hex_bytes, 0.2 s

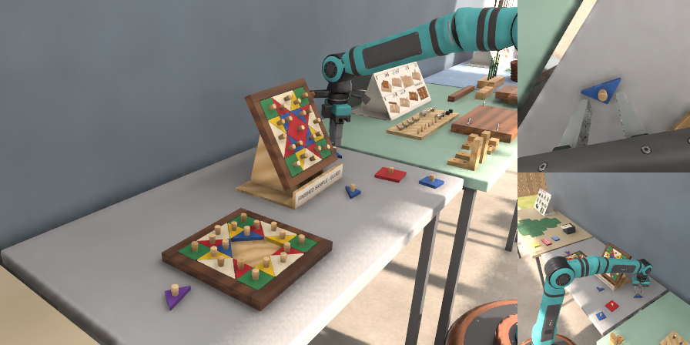R 240 474 1387, 0 100 -1, 19 -1 -98, 34. Base. Camera 526, 0 39 92, 100 -1 0

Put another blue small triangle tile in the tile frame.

8047FA829800800800B1B800800800
